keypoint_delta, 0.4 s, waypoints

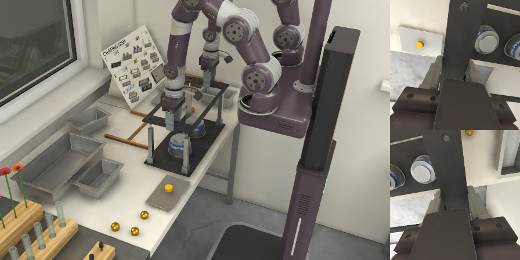R 96 866 1680, 1 100 0, 39 0 92, 48. L -45 866 1342, -1 100 0, 39 0 92, 48. Base. Camera 1861, 2 55 83, 100 -4 0

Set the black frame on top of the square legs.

R497510500500499503496500494 L498509502498501493502500501 B501500500
